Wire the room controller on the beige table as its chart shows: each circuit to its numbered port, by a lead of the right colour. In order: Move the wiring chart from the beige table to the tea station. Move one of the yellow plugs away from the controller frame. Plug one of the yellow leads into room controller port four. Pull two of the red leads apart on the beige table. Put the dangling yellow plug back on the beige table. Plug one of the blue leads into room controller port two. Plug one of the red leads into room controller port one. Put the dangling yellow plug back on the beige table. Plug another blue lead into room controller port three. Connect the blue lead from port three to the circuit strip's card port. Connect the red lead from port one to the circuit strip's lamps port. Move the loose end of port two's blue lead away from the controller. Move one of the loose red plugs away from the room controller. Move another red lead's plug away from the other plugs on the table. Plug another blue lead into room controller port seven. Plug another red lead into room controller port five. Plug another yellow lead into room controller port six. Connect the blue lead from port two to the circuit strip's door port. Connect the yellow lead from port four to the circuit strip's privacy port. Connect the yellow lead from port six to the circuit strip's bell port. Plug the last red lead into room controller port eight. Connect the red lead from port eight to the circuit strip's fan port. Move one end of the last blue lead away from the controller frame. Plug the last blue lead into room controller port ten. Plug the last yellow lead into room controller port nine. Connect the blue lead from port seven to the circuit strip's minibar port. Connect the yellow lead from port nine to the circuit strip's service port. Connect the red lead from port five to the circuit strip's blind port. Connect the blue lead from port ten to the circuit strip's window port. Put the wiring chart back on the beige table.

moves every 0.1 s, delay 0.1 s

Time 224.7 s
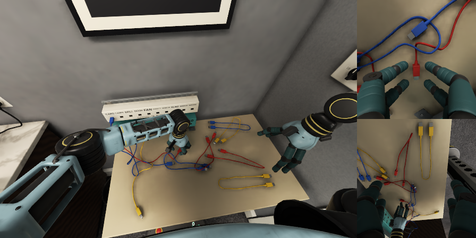C551 R581608300474597500498500400112t518434631i519566631m481566631r481434631e622538230 L500657327499600499416500555027t518522631i519478631m481479631r481522631e439582285

L501519502
L499516500
L499513498
L496508494
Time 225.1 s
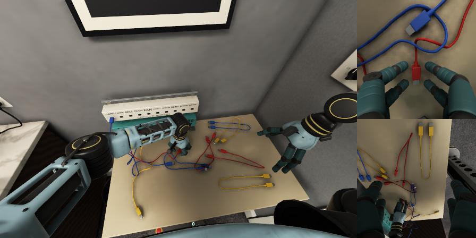C551 R581608300474597500498500400112t518434631i519566631m481566631r481434631e622538230 L500663328500600499416500555027t518522631i519478631m481479631r481522631e442585284

L493503490
L491500486
L491499485
L493500489
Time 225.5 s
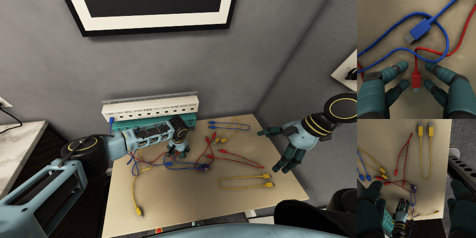C551 R581608300474597500498500400112t518434631i519566631m481566631r481434631e622538230 L498664324500600500416500555027t518522631i519478631m481479631r481522631e438586284

L496500494
hold
hold
hold
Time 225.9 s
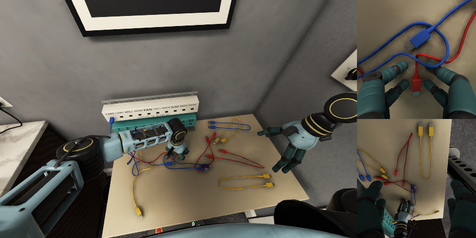C551 R581608300474597500498500400112t518434631i519566631m481566631r481434631e622538230 L497664323500600500416500555027t518522631i519478631m481479631r481522631e436586283

hold
L499501499t500496500i500505500m500504500r500496500
L499503498
Lt500496500i500505500m500504500r500495500
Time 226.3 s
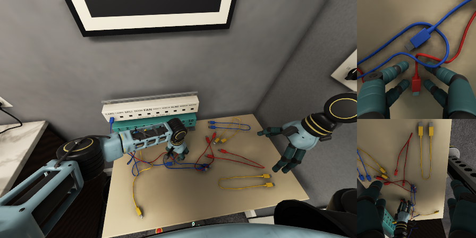C551 R581608300474597500498500400112t518434631i519566631m481566631r481434631e622538231 L497664323500600500416500555021t518519631i519481631m481481631r481519631e436586283

Lt500496500i500505500m500504500r500496500
L499500499t500496500i500505500m500504500r500496500
Lt500496500i500505500m500504500r500496500
Lt500496500i500505500m500504500r500496500
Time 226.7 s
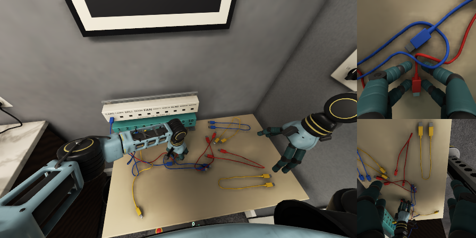C551 R581608300474597500498500400112t518434631i519566631m481566631r481434631e622538231 L497665323500600500416500555011t518514631i519487631m481485631r481516631e436586283

Lt500496500i500505500m500499500r500501500
Lt500496500i500505500m500499500r500501500
Lt500496500i500505500
Lt500496500i500505500
